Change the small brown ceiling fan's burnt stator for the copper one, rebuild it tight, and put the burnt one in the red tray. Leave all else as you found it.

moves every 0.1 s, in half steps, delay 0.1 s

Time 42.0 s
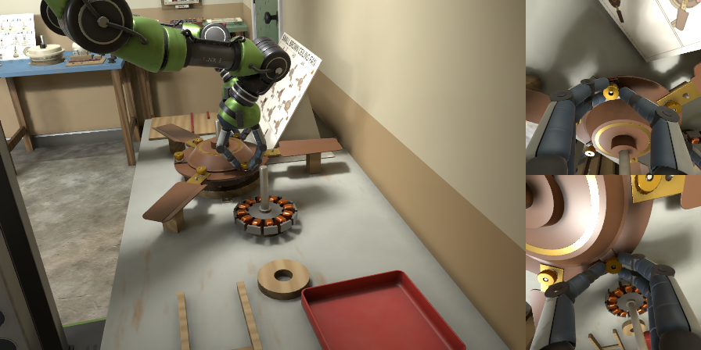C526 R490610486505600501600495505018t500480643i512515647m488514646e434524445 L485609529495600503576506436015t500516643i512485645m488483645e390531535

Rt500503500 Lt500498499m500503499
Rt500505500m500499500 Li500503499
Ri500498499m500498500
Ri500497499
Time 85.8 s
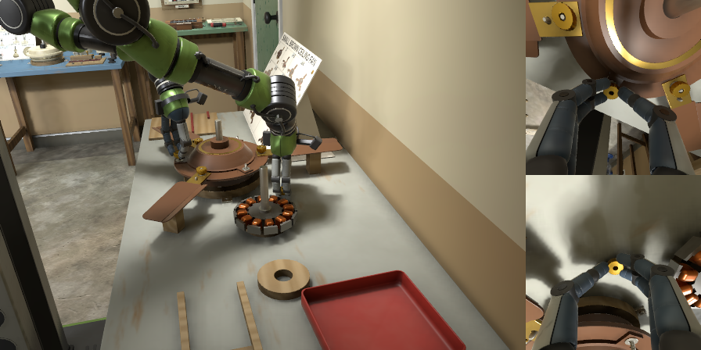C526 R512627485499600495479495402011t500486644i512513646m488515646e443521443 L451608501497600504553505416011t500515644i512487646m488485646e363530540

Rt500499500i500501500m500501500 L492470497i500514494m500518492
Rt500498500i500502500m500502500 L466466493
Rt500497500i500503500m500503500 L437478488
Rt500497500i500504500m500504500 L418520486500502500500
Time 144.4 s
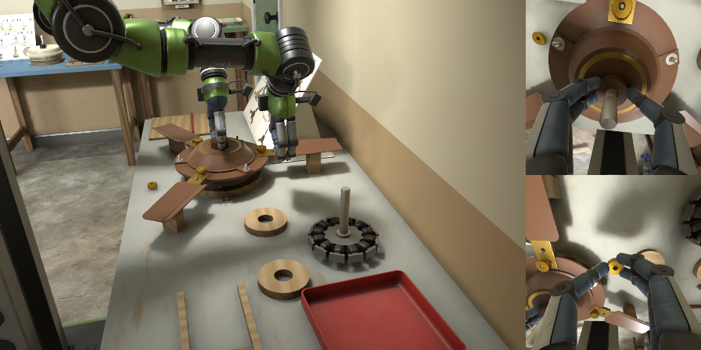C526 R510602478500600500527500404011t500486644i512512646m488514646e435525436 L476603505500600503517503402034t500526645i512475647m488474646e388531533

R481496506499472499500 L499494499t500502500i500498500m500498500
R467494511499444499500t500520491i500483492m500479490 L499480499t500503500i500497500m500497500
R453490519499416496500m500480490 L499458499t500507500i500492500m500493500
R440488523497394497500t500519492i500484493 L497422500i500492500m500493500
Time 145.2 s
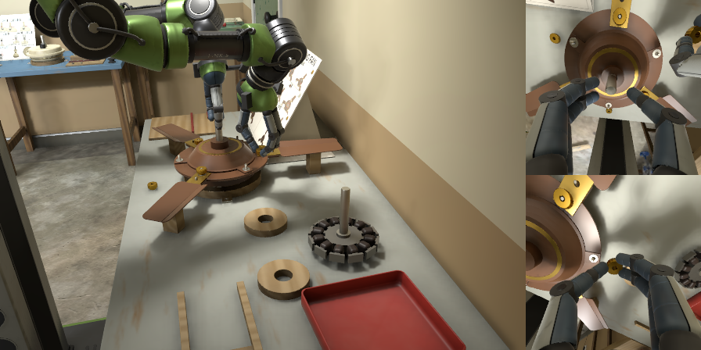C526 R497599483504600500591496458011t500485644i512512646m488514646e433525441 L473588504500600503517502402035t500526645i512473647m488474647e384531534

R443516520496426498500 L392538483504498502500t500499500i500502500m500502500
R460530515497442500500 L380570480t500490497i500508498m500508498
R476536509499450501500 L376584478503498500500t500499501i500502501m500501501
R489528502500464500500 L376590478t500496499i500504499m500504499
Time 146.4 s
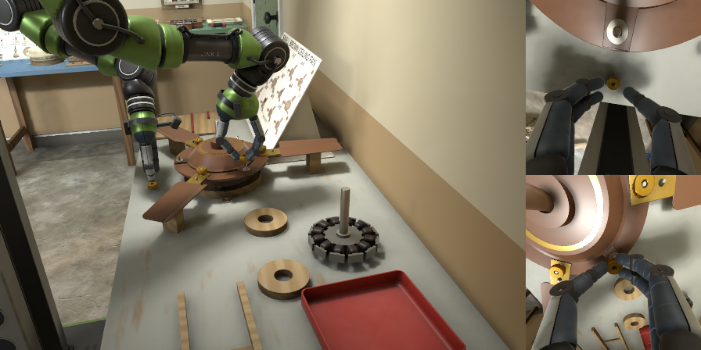C526 R490605486505600500600495504011t500485644i512512646m488514646e433525444 L433620498499600505520505402027t500523646i512479646m488478647e358529544

hold
hold
R500504500 L497510500
R503510500500500497500 L496522498
R504516502 L497534497
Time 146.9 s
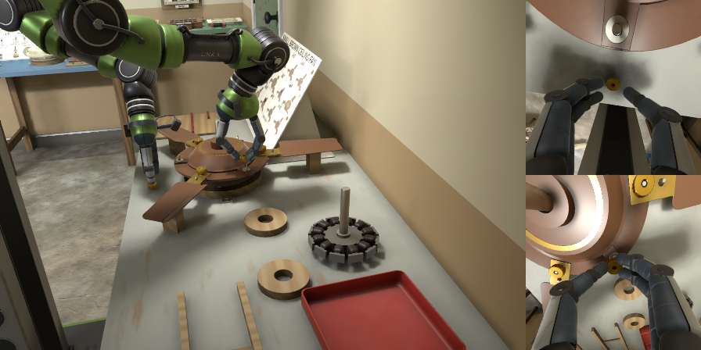C526 R490605486505600500600495503011t500485644i512512646m488514646e433525445 L433621498499600505520505402027t500523646i512479646m488478647e358529544

R503518500 L497536497t500495500i500504500m500505500
R500516500 L499528499
R499512499 L499518499t500495500i500504500m500505500
R499508499 Lt500495500i500504500m500506500
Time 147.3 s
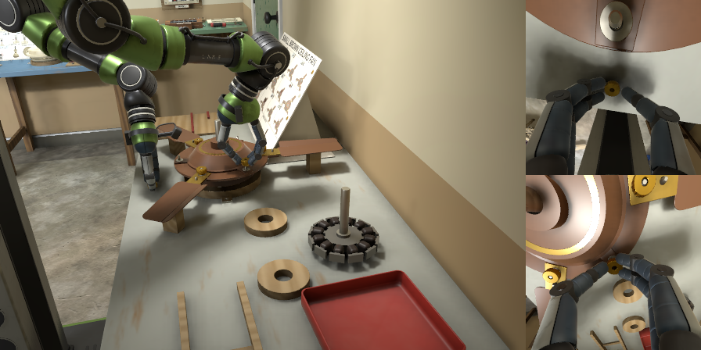C526 R490608486506600500600494504011t500485644i512512646m488514646e434524445 L433626498499600505520505402019t500519646i512482646m488482647e360529543

Lt500495500i500504500m500506500
Lt500499500i500505500m500501500
Lt500495498i500503499m500505498
Lt500486493i500509496m500512495
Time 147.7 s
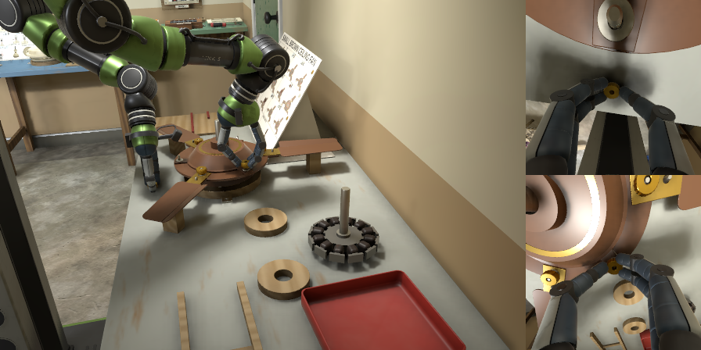C526 R490609486506600500600494504011t500485644i512512646m488514646e434524445 L433626498499600505520505402015t500517646i512485647m488484648e361529543

Lt500479490i500514494m500517493
Lt500484493i500511496m500514495
Li500511496m500514494
R499498499500526500500 L499492499t500486494
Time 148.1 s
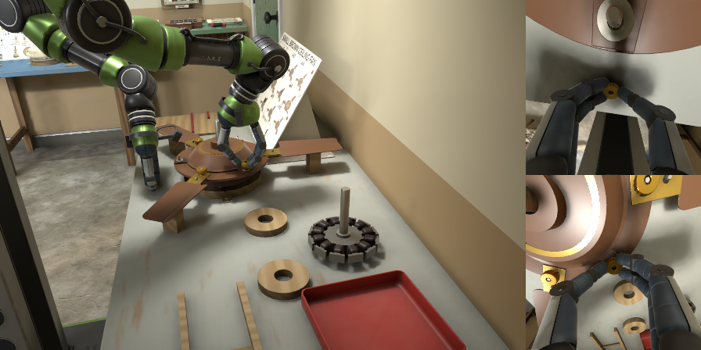C526 R490609486506600500600494504011t500485644i512512646m488513646e434524445 L433627498499600505520505402012t500514644i512485646m488485647e361529543

R499498499501572499500 L499476499
R499498499501618499500i500486494 L508450500501488499500
R500498500501648499500 L524418505501468499500
R500498500501660501500 L544398509500440500500
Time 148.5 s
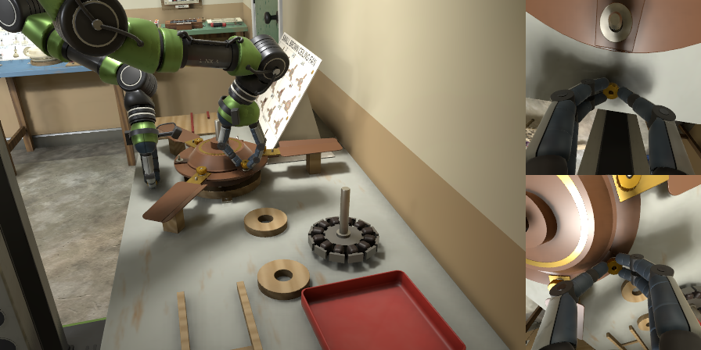C526 R490609486506600498594493467011t500485644i512512646m488513646e430526441 L434622498499600505523505403012t500514644i512485646m488485647e359529544

R500498500501666501500 L565388514500412500500
R500500500503666500500 L577398516500394500500t500484493i500513495m500516494
R500500500503668500500 L583418516500388500500t500482492i500515494m500518493
R500500500503664500500 L572452513500404500500t500480490i500516493m500520491
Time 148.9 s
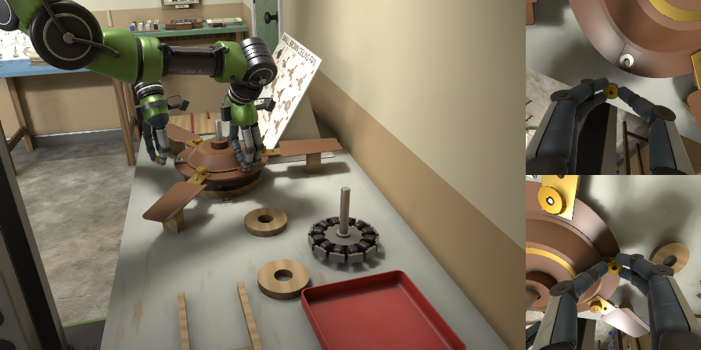C526 R491609486502600493537493407011t500485644i512512646m488513646e420529436 L443607500496600504562506422012t500514644i512485646m488485647e358529544

R501498499501658499500 L549488506501434499500
R500500500503638497500t500513495i500491497m500488495 L525514504
R500498500503594497500t500503499i500498499m500497499 L508520500501486499500t500484493i500511496m500517493
Rt500499500i500501500m500501500 Lt500487495i500509497m500515494
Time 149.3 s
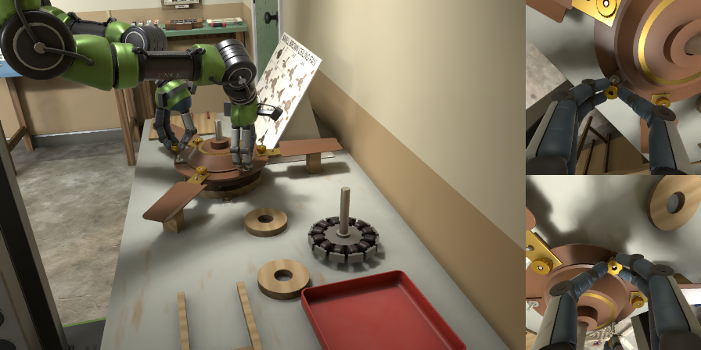C526 R491609486497600493458493410012t500485644i512512646m488514646e412531432 L451604502495600503585506448010t500514644i512487645m488485647e361529542

Rt500498500i500502500m500502500
Rt500497500i500503500m500503500
R497500500t500497500 Lt500486494
Rt500498500
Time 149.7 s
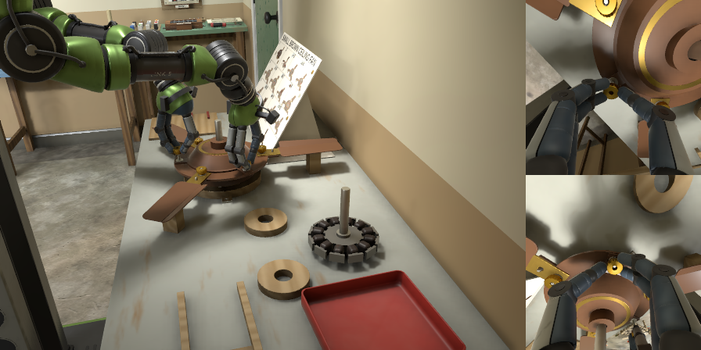C526 R491609486496600495446494416018t500481645i512515646m488517646e411531432 L451605502495600503586506449011t500514645i512486646m488485647e361530542

Rt500501500
Rt500501500
R497498500500486500500i500501499
R497494500500446500500 L500502500
R497490500500404500500 L500506500500498497500
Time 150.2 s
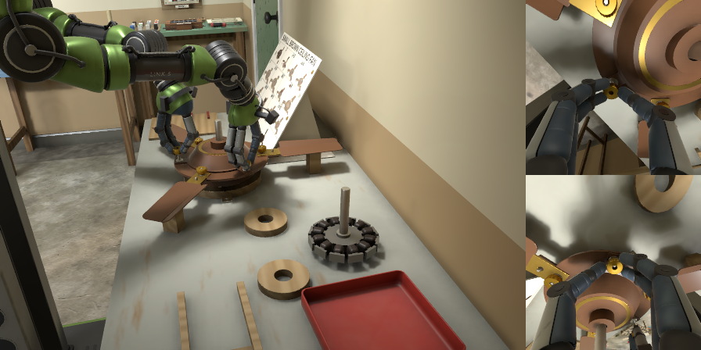C526 R491609486497600495448494415019t500481645i512517646m488518646e412531432 L451605502495600503586506449011t500514645i512486646m488485647e361529542

R497488500500368500500i500502500m500501500 L500512500
R496488501501350499500 L497516500
R496490501503340500500 L497516500500500500500
R494492500503336500500 L497514500
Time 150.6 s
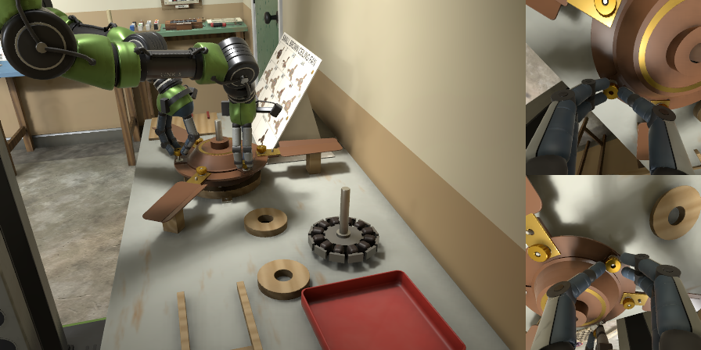C526 R491608486501600493512493401021t500481645i512518645m488519646e418530435 L451607502496600503586505450011t500514645i512486646m488485647e361530542

R496496498503336503500
R496498498500336503500t500499500 L499504499
R496504498500336503500
R497506497500344503500t500503501i500498501m500496500 Lt500485494i500510496m500516494
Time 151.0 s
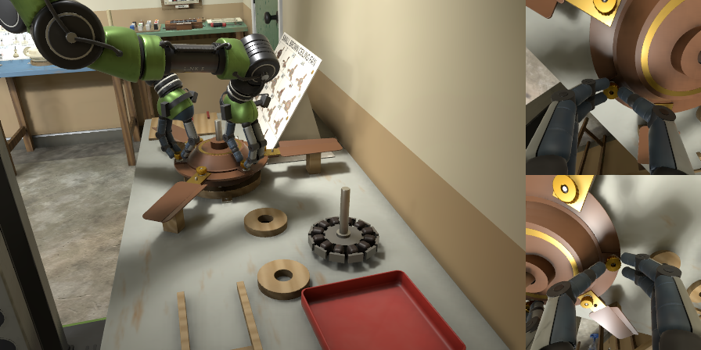C526 R490608486506600497583493445021t500480645i512519646m488519646e429527441 L451609502496600503586505450011t500514645i512486646m488485647e362530542

R494508497498382504500m500495500 Lt500486495m500515494
R496506498498428504500t500504500i500497501
R496504498499468501500t500499500i500496500m500495500 Lt500486494
Ri500495500m500500501
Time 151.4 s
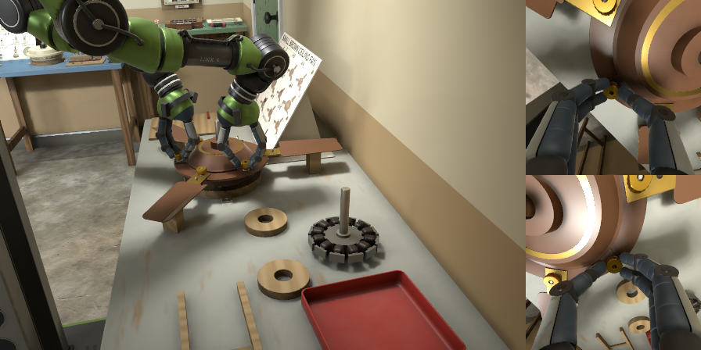C526 R490609486506600501600494503016t500483646i512517647m488515647e434524445 L451609502496600503586505450011t500514645i512486646m488485647e362530542

Rt500505498i500497499m500497499
Rt500515495i500491497m500490496 Lt500485493m500516493
Rt500522490i500485493m500484493 Lt500483492i500512495m500518492
Rt500516493i500487494m500486494 Lt500484493i500511495m500517493
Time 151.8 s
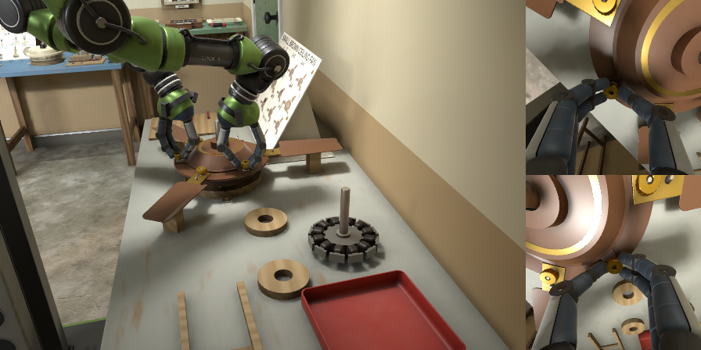C526 R490609486506600501600494505013t500485645i512515647m488514647e434524445 L451609502496600503586505450011t500514645i512486646m488485647e362530542

R499498499500506500500t500514494i500488495m500487495 L499500499500506500500t500486494i500509496m500515494
R500498500500534500500 L497500497500534500500
R500498500500566500500 L496498498500568500500
R500498500500598500500 L494498497500598500500
